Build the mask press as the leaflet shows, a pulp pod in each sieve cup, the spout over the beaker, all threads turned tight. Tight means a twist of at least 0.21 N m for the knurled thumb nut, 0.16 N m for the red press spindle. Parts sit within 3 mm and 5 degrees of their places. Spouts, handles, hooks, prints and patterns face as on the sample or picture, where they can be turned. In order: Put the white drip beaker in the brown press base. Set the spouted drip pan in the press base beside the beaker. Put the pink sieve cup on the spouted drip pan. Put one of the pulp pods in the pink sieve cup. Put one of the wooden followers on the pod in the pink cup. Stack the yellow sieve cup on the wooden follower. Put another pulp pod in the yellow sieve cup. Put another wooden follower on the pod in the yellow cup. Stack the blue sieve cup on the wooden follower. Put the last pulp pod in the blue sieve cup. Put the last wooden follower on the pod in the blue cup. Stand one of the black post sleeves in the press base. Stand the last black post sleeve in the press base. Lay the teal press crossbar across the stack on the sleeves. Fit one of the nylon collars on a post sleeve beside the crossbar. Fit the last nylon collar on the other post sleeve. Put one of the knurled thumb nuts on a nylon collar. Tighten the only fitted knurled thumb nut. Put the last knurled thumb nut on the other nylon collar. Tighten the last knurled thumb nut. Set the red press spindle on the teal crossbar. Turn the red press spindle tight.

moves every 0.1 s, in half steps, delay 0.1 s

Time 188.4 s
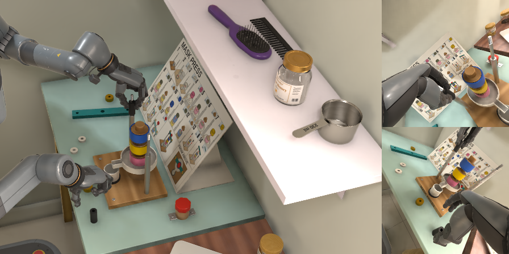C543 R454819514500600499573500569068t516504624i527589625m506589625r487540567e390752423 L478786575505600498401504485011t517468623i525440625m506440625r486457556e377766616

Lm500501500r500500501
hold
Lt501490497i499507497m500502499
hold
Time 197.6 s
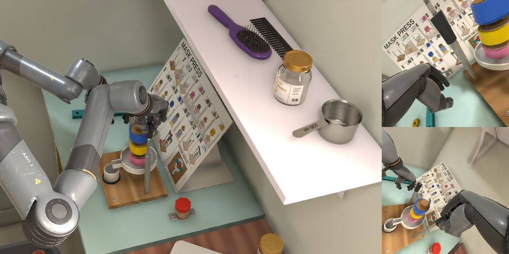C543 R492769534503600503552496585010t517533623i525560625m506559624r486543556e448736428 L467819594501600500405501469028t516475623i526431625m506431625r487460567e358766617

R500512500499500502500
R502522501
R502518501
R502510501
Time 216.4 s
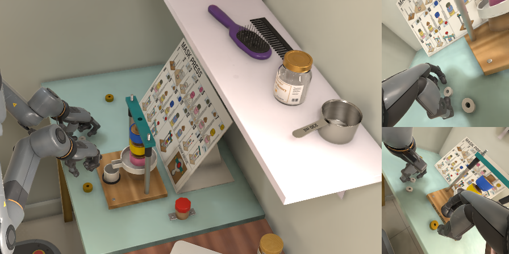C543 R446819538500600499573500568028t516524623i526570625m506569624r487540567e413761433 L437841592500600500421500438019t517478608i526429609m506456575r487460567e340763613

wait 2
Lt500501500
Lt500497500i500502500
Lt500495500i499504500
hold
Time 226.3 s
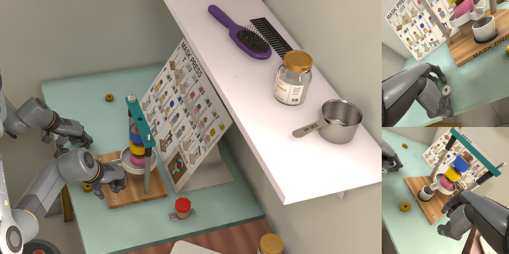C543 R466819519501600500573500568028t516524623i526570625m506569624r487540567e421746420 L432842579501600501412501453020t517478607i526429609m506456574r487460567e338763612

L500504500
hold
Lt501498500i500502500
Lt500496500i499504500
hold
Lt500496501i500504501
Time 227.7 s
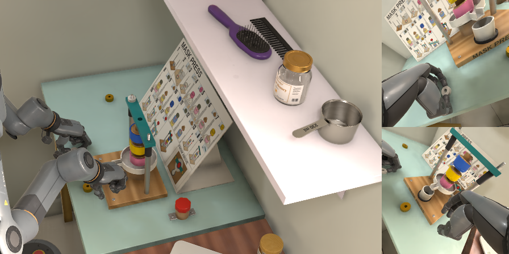C543 R466819518501600500573500568028t516524623i526570625m506569624r487540567e421746420 L433842579501600500412501453010t517473607i525438609m506456574r487460567e338763611

Lt501496499i500504499m500500497r500500497
Lm500500497r500500497
L499500502
L499492502m500500497r500500497
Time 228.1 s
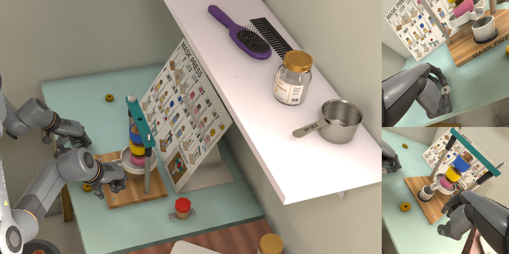C543 R466819518501600500573500568028t516524623i526570625m506569624r487540567e421746420 L433842579501600500412501453008t517472607i525438609m506456570r487460563e338763611

L500482500
R500500500 L505464493500504500500m500500497r500499497e502494512
L514448486500508500500e509494516
L531434471500518500500
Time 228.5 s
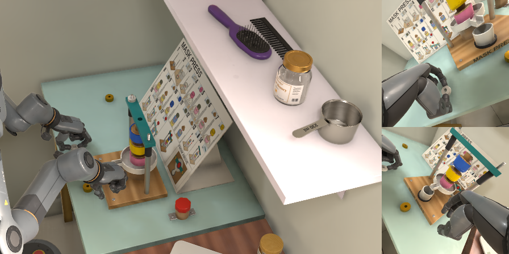C543 R466819518501600500573500568028t516524623i526570625m506569624r487540567e421746420 L433837578501600501411501455008t517472607i525438609m506456567r487459559e338762613

L543426457500528500500t500498499m500499498r500499499
L550422449499532502500
L553420448499532502500e558514512
L551420447500532500500e565514511
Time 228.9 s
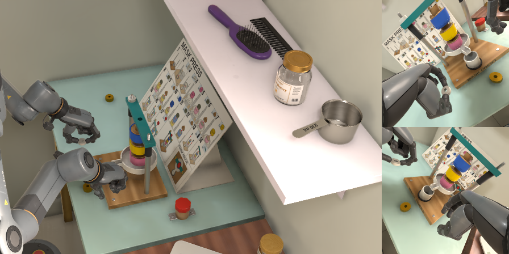C543 R466819519501600500573500568028t516524623i526570625m506569624r487540567e421746420 L442821569500600500404501473009t517471607i525438609m506455565r487458558e344763615

L550422449500532500500e571514507
L550422449500532500500e575514502
L551420447500532500500e582510498
L550420449500532500500e588506496
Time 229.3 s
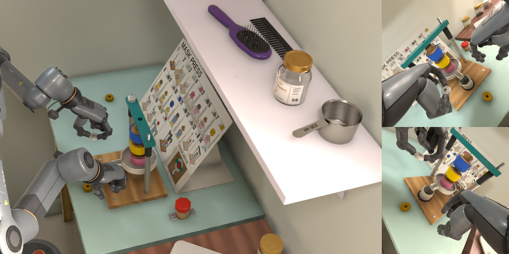C543 R466819519501600500573500568028t516524623i526570625m506569624r487540567e421746420 L452806560501600501400501493009t517471607i525438609m506455565r487458558e359766617

L550422449498532499500e591502493
L550422449498532499500
L552422450500530500500
L556426451500528500500
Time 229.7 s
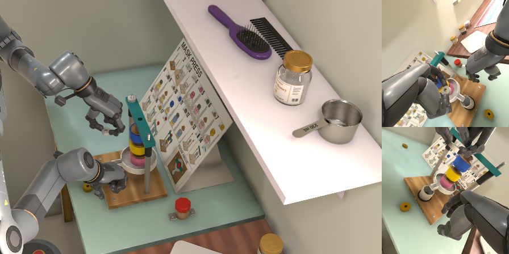C543 R466819519501600500573500568028t516524623i526570625m506569624r487540567e421746420 L464787547501600501402501520009t517471607i525438609m506455565r487458558e378767615

L563434456500526500500
L574446465498518499500
L583462475498512499500
L584476484
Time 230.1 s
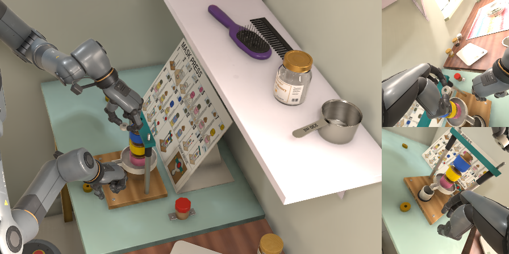C543 R466819518501600500573500568028t516524623i526570625m506569624r487540567e421746420 L479774538501600501406501535009t517471607i525438609m506455565r487458558e399764610

L577488490
L552500495
L527510498
L508518501
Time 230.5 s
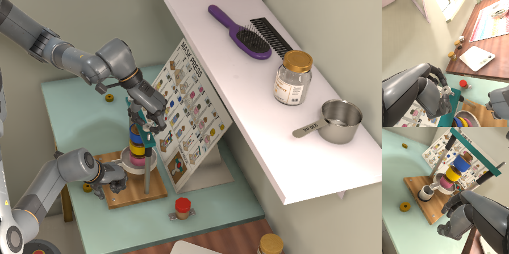C543 R466819518500600500573500568028t516524623i526570625m506569624r487540567e421746420 L493772536501600501407501537009t517471607i525438609m506455565r487458558e410759605

L502520501
L501514503500500500500
L500506500
hold
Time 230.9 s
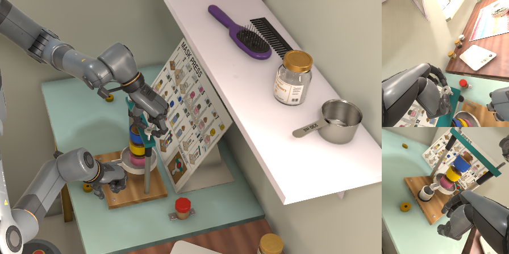C543 R466819519501600500573500568028t516524623i526570625m506569624r487540567e421746420 L493775536501600500407501537009t517471607i525438609m506455565r487458558e410759604

hold
hold
L500502500497500501500
L502506501
L502510501497500501500
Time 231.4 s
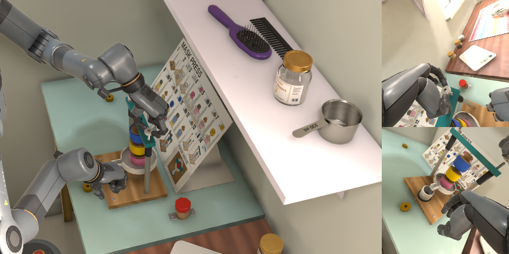C543 R466819519501600500573500568028t516524623i526570625m506569624r487540567e421746420 L493776536501600499407501537009t517471607i525438609m506455565r487458558e410759604

L500510500
L499510502
L499510502
L500508500
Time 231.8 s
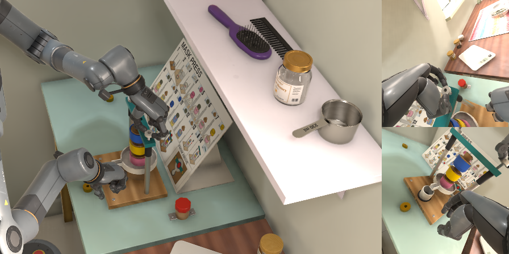C543 R466819518501600500573500568028t516524623i526570625m506569624r487540567e421746420 L494778536500600499407501537009t517471607i525438609m506455565r487458558e409760604

hold
L500500500
hold
L500500500
L500510500501500498500t501498500i499505497
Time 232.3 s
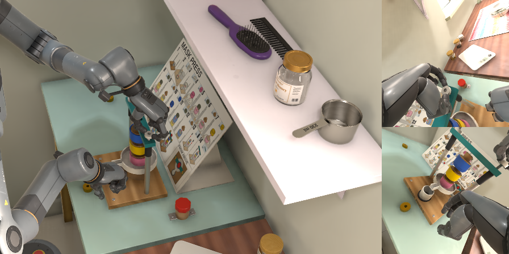C543 R466819518500600500573500568028t516524623i526570625m506569624r487540567e421746420 L494779536500600499407501537009t517471607i525438609m506455565r487458558e408760604

L500518500
L499518502499500497500
L499512502
L499508502
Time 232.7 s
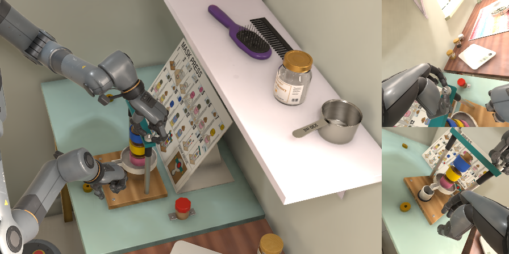C543 R466819518500600500573500568028t516524623i526570625m506569624r487540567e421746420 L494782536502600498407502537009t517472608i525439609m506455565r487458558e407761605

hold
hold
L502504501t501498500i500503499
Lt500499500i500501500
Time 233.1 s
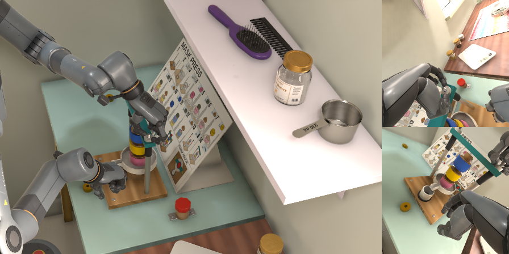C543 R466819518501600500573500568028t516524623i526570625m506569624r487540567e421746420 L494782536502600498407503537009t517472607i525439609m506455565r487458558e406761605

Lt500501500i500499500
L500504500t500502500i500499500
Lt500503500i500498499
Lt500503501i500498500
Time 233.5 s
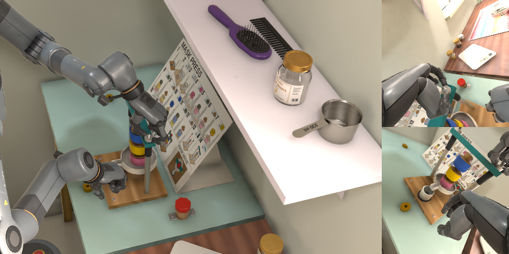C543 R466819519501600500573500568028t516524623i526570625m506569624r487540567e421746420 L494782536502600498407503537010t517473607i525437609m506455565r487458558e406761605

Lt500507502i501492500m500500502r500500501
Lt500508501i501491501m500501505r500501505
Lt500509501i501491501m500500506r500502506
Lm500500506r500501506
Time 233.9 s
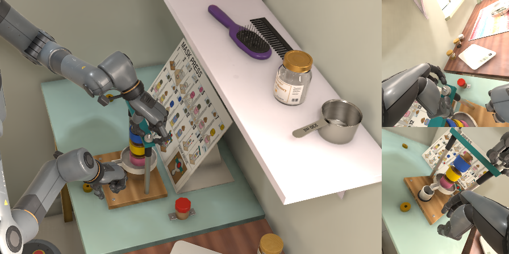C543 R466819518501600500573500568028t516524623i526570625m506569624r487540567e421746420 L494782536502600498407503537019t517478607i526430609m506456568r487459561e407761605

L499500502t500505501m500500505r500500504
L499486502t500502501i500500499m500501504r500500503
L500468500t500497500i500504499m500501501r500500501
L500458500t500495499i499505499m500500497r500500497
